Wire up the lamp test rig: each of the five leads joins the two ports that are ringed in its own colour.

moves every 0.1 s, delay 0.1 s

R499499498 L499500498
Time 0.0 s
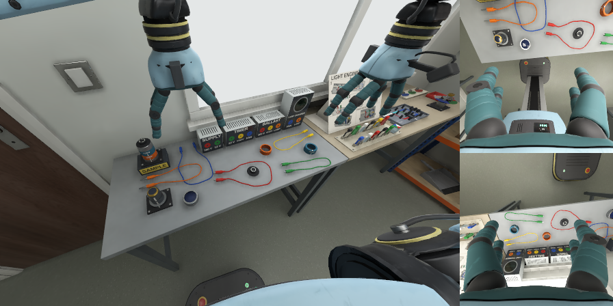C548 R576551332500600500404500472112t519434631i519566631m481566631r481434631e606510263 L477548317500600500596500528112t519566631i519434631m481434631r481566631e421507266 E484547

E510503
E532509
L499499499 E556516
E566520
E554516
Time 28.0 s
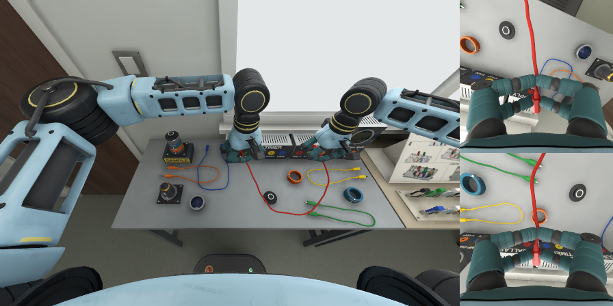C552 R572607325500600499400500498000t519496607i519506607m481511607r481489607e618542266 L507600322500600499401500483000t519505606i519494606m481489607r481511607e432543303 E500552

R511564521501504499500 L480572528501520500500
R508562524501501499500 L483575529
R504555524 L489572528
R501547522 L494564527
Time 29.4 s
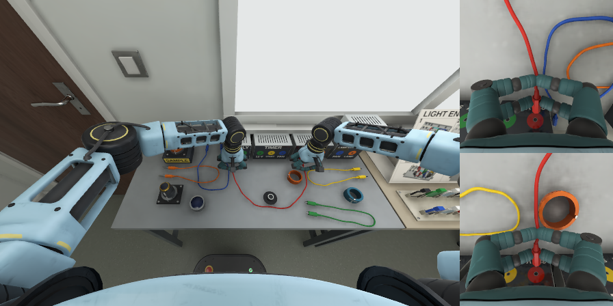C552 R576640339500600499400500502000t519496607i519506607m481511607r481489607e610551279 L501640339500600500400500500000t519505606i519494606m481489607r481511607e436564302 E500552

R500499509504501500500 L501500509503499500500
R500499512 L501500512
R500499512 L501500512502500500500
R499499512 L500500512
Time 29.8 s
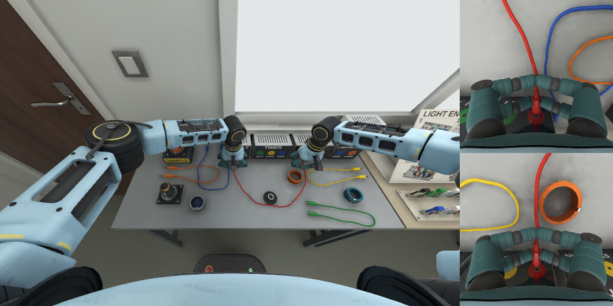C552 R576640342500600503400500502000t519496607i519506607m481511607r481489607e609552280 L501640342500600503400500500000t519505607i519494606m481489607r481511607e438563303 E500552

R499498512501500500500 L499500512
R499498512e491499510 L499499512
R499499513 L499499512
L499500511
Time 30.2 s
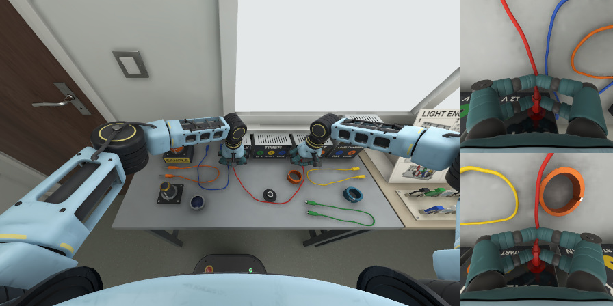C552 R576640347500600503400500503000t519496607i519506607m481511607r481489607e607552284 L501640347500600503400500500000t519505606i519494606m481490607r481512607e441564304 E500552

R499500510m500480481
Lm500520481
hold
R499499503 L499499503
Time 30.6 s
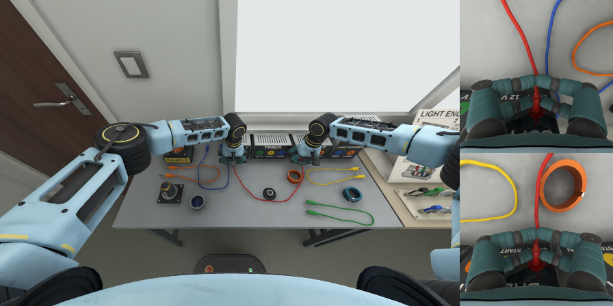C552 R576640348500600504400500503000t519496607i519506607m481511607r481489607e606553285 L501641348500600504400500500000t519505607i519494606m481490607r481512607e441565304 E500552

R499499501 L499499501
R499499500
L499499501
hold
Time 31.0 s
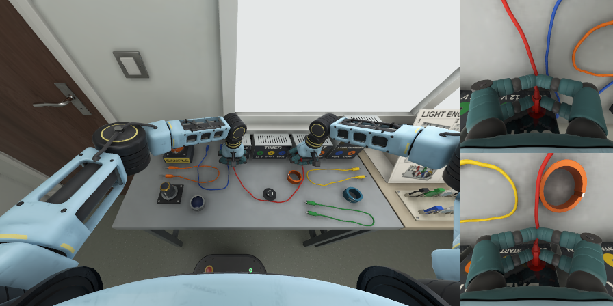C552 R576640347500600504400500503000t519496607i519506607m481511607r481489607e607552283 L501641347500600504400500500000t519505607i519494606m481490607r481512607e441564303 E500552

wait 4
Rt500510491i500483484m500482484r500519484 Lt500490491i500515486m500518484r500481484
Rt500501497i500493493m500491493r500510493 Lt500499497i500505495m500508493r500490493
Rt500489501i500507500m500504500r500497500 Lt500510501i500492501m500496500r500503500
Rt500486503i500513502m500509502r500492502 Lt500514503i500486503m500491502r500508502
Rt500485503i500515503m500509502r500491502 Lt500515503i500485504m500490502r500508502
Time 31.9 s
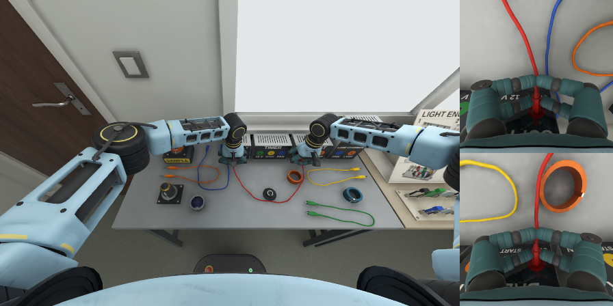C552 R576640347500600504400500503002t519490607i519509607m481513607r481487608e607552283 L501641347500600504400500500003t519510607i519491606m481487607r481514608e441564303 E500552

Rt500492502m500507502r500492502 L499500500t500508502i500489503r500507502
Rt500498501i500504501m500503501r500497501 Lt500502500i500496501m500497501r500503501
R499498498t500501500 Lr500501500
R499492496i500499500r500501500 L499492496i500501500m500501500r500499500
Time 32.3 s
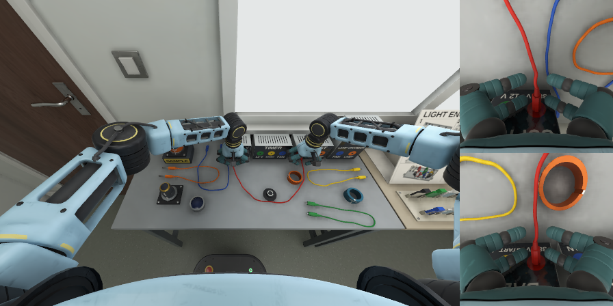C552 R576640346500600503400500502024t519480610i519521609m481520609r481479610e607552282 L501641346500600503400500500025t519520609i519479609m481480609r481520609e441564302 E500552

R499480492m500499500 L499481492
R492470482500492500500 L498471486500492500500
R481465469499480500500 L496465478500479500500
R466467456499465500500 L493466472499464499500e480481502
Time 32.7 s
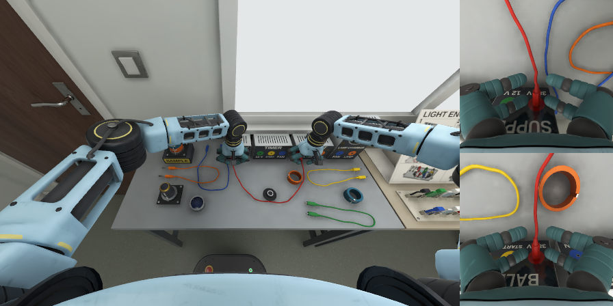C552 R575634343500600504400500498023t519481609i519520609m481519609r481480610e610549278 L501634343500600504400500496023t519520609i519480609m481480609r481520609e436560303 E500552

R454471447498452499500e508487488 L492471469498452499500
R446476441498443499500e503487494 L491475469498445499500
R443479439498439499500 L490478469498441499500
R444480439497440499500 L490479470498442499500
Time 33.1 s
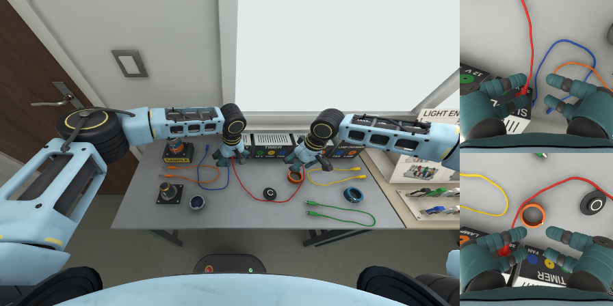C552 R560624326500600503416501446023t519481609i519520609m481519609r481480610e613544275 L499624334499600502417500444023t519520609i519480609m481480609r481519609e429554303 E500552

R446481441497442499500 L490481471498444499500
R453483449498449499500 L492484475498451499500
R462487459498459499500 L493487480499461499500
R474491472499472500500e488492512 L495491486499474499500
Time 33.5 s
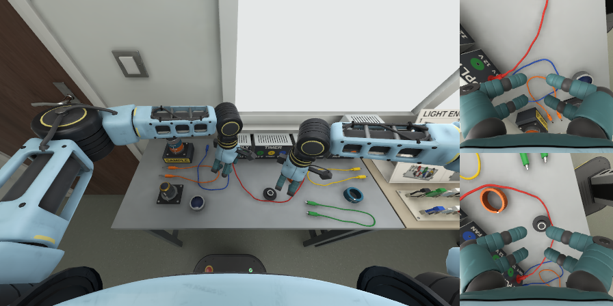C552 R543618308500600501465501406023t519481609i519520609m481519609r481480610e610542279 L496618325500600500466500406023t519520609i519480609m481480609r481519609e423553302 E500552

R486496484499485500500 L497495493500486500500
R494498493 L499498497
L500499499500499500500
hold
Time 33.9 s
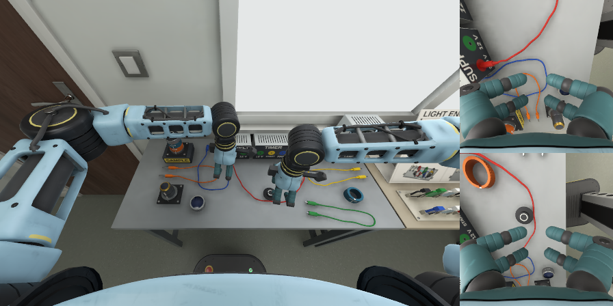C552 R538616302501600500483500401023t519481609i519520609m481519609r481480610e608540281 L495616323500600500483500401023t519520609i519480609m481480609r481519609e422552302 E500552

hold
hold
hold
B500497500
B500487500
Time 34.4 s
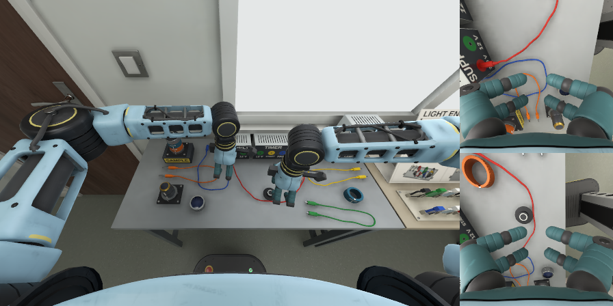C552 R538616302501600500483500401023t519481609i519520609m481519609r481480610e608540280 L495616323500600500482500402023t519520609i519480609m481480609r481519609e422552302 E500552

B500473500
B499460499
B499450499
B499443499
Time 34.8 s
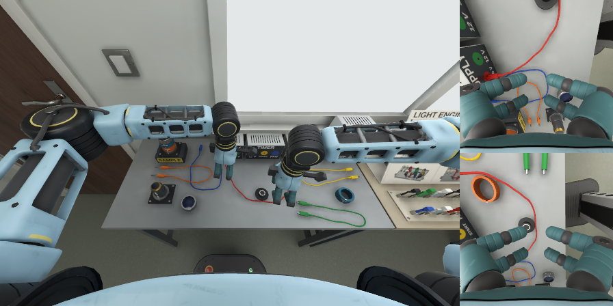C552 R539616302501600500483500402023t519481609i519520609m481519609r481480610e609540280 L496616323501600500482500402023t519520609i519480609m481480609r481519609e423552302 E500552

B499441499
B499445499
B499453499
B500463500
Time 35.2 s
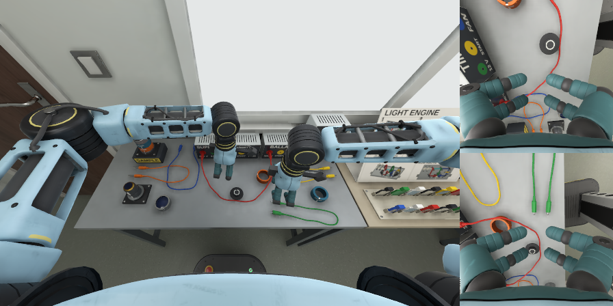C552 R537616302500600500483500401023t519481609i519520609m481519609r481480610e606540280 L495616323500600500482500402023t519520609i519480609m481480609r481519609e421552302 E500552

L496500499 B500476500
hold
hold
hold
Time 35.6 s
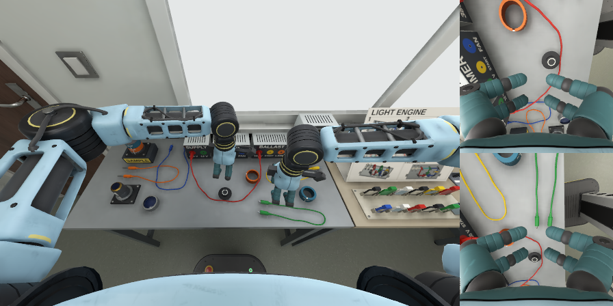C552 R537616302500600500483500401023t519481609i519520609m481519609r481480610e606540281 L494616323500600500482500402023t519520609i519480609m481480609r481519609e420552301 E500552

hold
hold
hold
hold
